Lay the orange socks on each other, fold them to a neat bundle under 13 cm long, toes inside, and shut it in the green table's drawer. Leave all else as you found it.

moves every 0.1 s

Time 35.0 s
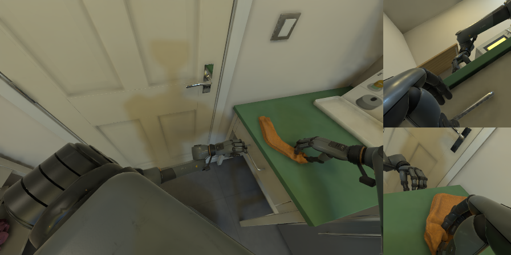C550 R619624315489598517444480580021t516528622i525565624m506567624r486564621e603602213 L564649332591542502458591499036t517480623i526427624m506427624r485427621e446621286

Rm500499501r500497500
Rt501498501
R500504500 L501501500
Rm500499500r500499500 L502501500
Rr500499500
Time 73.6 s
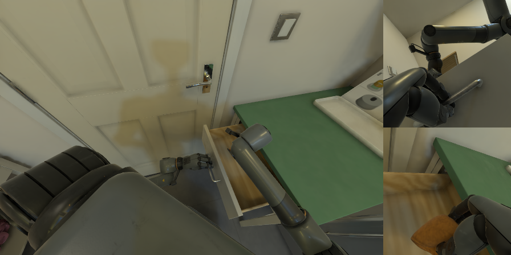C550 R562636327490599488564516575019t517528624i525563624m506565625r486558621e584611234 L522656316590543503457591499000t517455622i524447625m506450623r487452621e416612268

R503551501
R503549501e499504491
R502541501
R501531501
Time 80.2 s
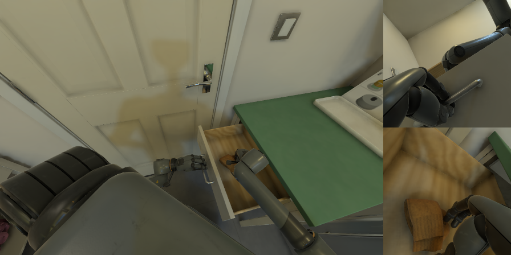C550 R564663321505599484520514597060t517509624i527585625m506585624r484585621e590611221 L515656314590543502458591499000t517455621i524447625m506450623r487452621e411609266

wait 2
R499501499
R497503499
R494502498
R492500497
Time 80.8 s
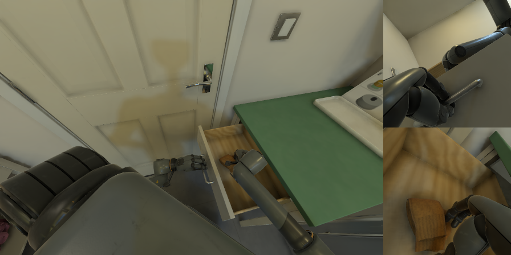C550 R563664321505599485520514597060t517509624i527585625m506585624r484585621e589612221 L515656314590542502458591499000t517455621i524447625m506450623r487452621e411609266

R492499496
R493497497
R497490499
R501483501
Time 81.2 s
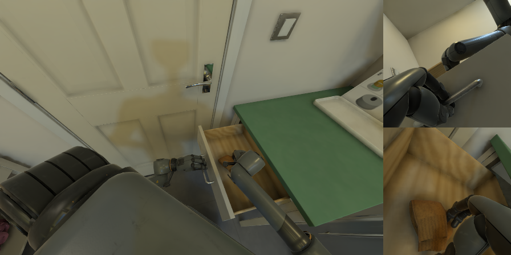C550 R560663320505599485520514597060t517509624i527585625m506585624r484585621e589612221 L515656314590542502458591499000t517455621i524447625m506450623r487452621e412609266

R504477502
R504472502
R503463500
R501454499
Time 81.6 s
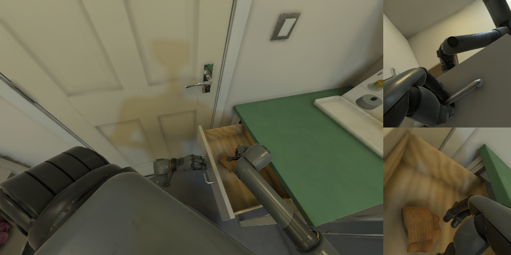C550 R562650320505599485520514597060t517509624i527585625m506585624r484585621e591611222 L515656314591542502458591499000t517455621i524447625m506450623r487452621e411609266

R500449498e509491512
R500447498
R500446499
R502447499500501500500
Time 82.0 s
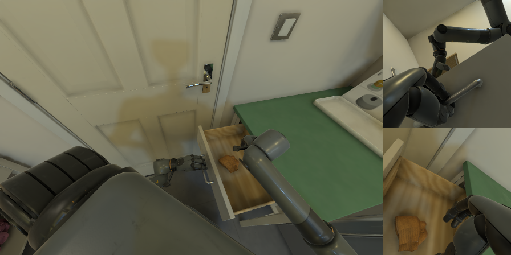C550 R562631320505599485520514597060t517509624i527585625m506585624r484585621e594607228 L515656314591542502458591499000t517455621i524447625m506450623r487452621e411609266

R512451498502504500500
R525458498505508501500
R537470499508511502500
R542481500509513502500
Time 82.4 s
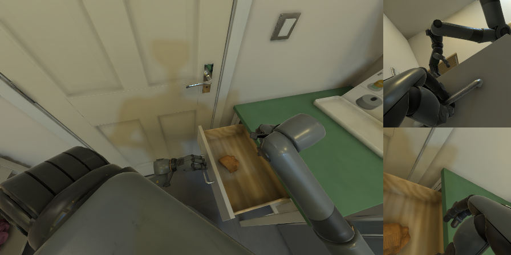C550 R569611319503599490528508596060t517509624i527585625m506585624r484585621e597605229 L515656314591542502458591499000t517455621i524447625m506450623r487452621e412609266

R535489500507511502500
R524494500505508501500
R512497500
R504499500501502500500
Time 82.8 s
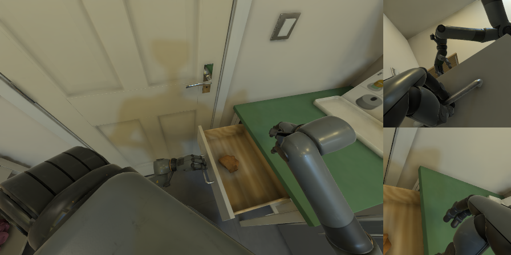C550 R583607319500600500541500591060t517509624i527585625m506585624r484585621e598605224 L515656314590542502458591499000t517455621i524447625m506450623r487452621e411609266

R500499500
hold
hold
hold
L504500503t502489496i499509497m500503499
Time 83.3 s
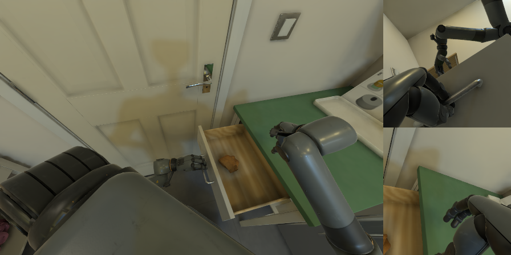C550 R583607319500600500542500591060t517509624i527585625m506585624r484585621e598605224 L515656314590542502458591499000t517455621i524447625m506450623r487452621e412609266

L513500505t501500500i500501500m500501500
L525499508t500501500i500499500m500499500r500499500
L535498509t500501500i500497500m500497500r500497500
R502501500 L543498511t500500499i500496500m500496500r500496500
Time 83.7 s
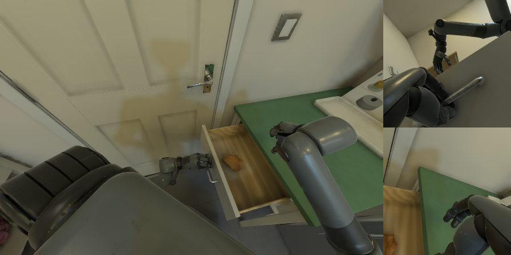C550 R583606319500600500542500591060t517509624i527585625m506585624r484585621e599605224 L524656317591542503458591499000t517458622i524447624m506451623r487453620e417613269

L545498512500501500500t500501500i500495501m500495501
L546498512t500509501i501488501m500488502r498483503
L545498511t500517501i502480500m500480502r498476502
L545497511t500518502i502479500m500473502r497471501
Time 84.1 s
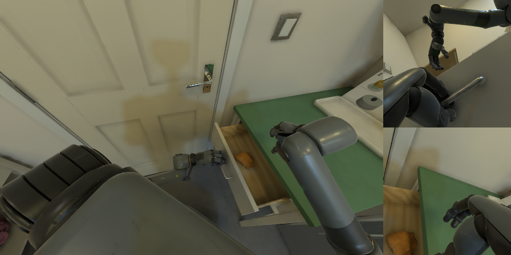C550 R583606319500600500542500591060t517509624i527585625m506585624r484585621e599605224 L539656321591542502458591499001t517462623i525442624m506446622r487448620e429618276

L545497511t500513501i502481499m500476501r498475500
L546498511i501494500m500482500r498480499
L546498511t500503500i500502501m500488501r499487500
R500500500 L544497511i499506501r499492500
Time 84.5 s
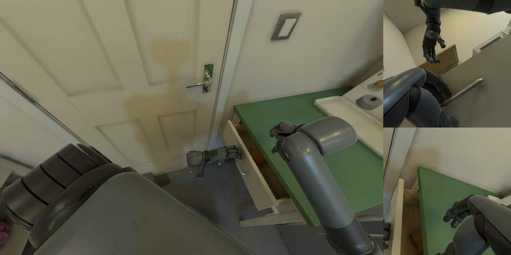C550 R583606319500600500542500591060t517509624i527585625m506585624r484585621e599605224 L557656326591542502458591499038t517477624i526422624m506423622r485424618e444621282

L540497510m500495502r500495501
L536498508m500497502r500497501
L531498507i500501500m500499502r500498501
L524498505m500500503r500499502
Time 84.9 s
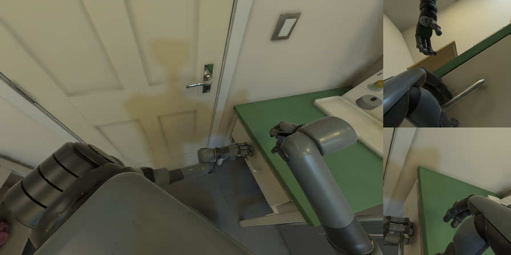C550 R583606319500600500542500591060t517509624i527585625m506585624r484585621e599605224 L573655331591542502458591499037t517478624i526428625m506422624r485422619e456621287

L519499504m500501502r500499502
L516500503m500501502r500499503
L514500503m500501501r500497503
L511501502m500500501r500498503
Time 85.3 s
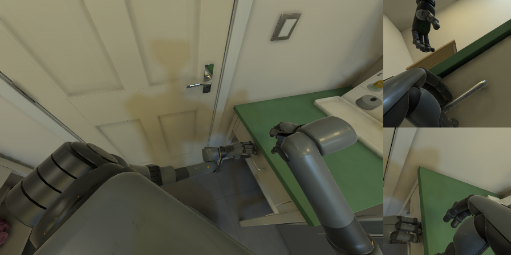C550 R583606319500600500542500591060t517509624i527585625m506585624r484585621e599605224 L579654332591541502459591499034t517478624i526428625m506427625r485427620e462620289

Lm500499502
hold
L509504501
R503502501 L508504501m500497501
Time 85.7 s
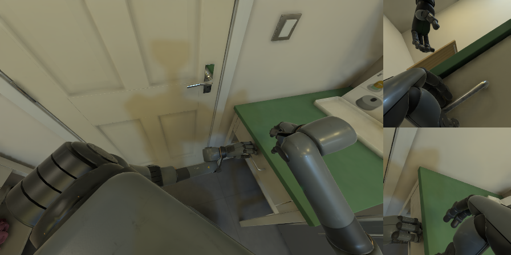C550 R583606319500600500542500591060t517509624i527585625m506585624r484585621e599605224 L579654332591540503460591500033t517478624i526428625m506429625r485429620e463620289

L500503499m500496501r499493503
R503501501 L491502497
L479499494m500499500
R499499500 L466496492m500502499r500499500e468502488
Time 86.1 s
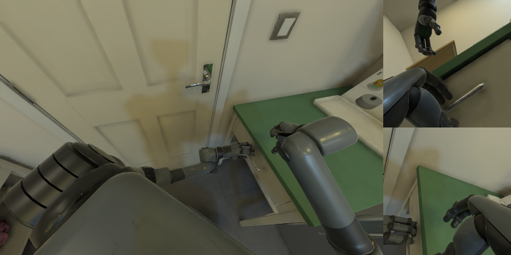C550 R583607319500600500542500591060t517509624i527585625m506585624r484585621e598605223 L574654330591542503458591499035t517478624i526428625m506425626r485422623e455621287

L461495492r500504498e465501486
R498500501 L463496492r500505498e467499487
L470497494e472498490
R500500501 L479498495e480498493
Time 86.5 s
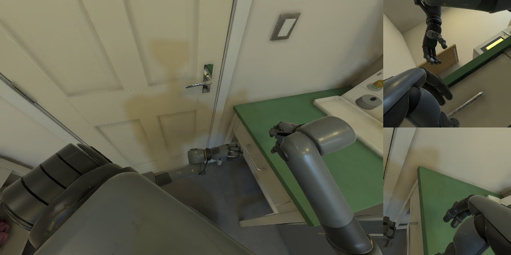C550 R583607320500600500542500591060t517509624i527585625m506585624r484585621e598605224 L559653327590543502457590499034t517478624i526428625m506428625r485427621e442621281

L489499497e490498497
hold
R501500499 L501500499
hold
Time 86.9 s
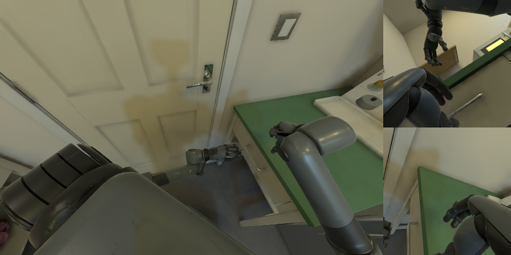C550 R583607319500600500542500591060t517509624i527585625m506585624r484585621e598605224 L556652326591542502458591499034t517478624i526428625m506428625r485427621e439620280

hold
hold
L499500500
hold
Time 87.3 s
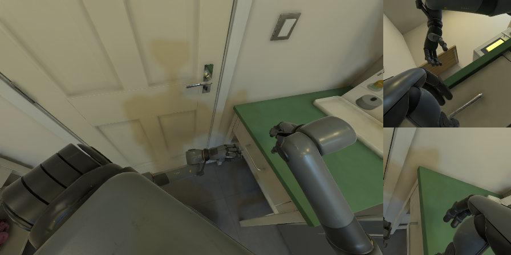C550 R583607319500600500542500591060t517509624i527585625m506585624r484585621e598605224 L556652326591542502458591499034t517478624i526428625m506428625r485427621e439620280

hold
hold
hold
hold
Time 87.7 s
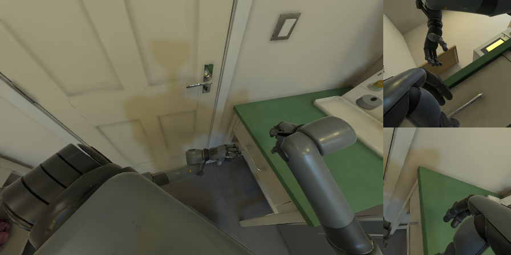C550 R583607319500600500542500591060t517509624i527585625m506585624r484585621e598605224 L556652326591542502458591499034t517478624i526428625m506428625r485427621e439620280

done
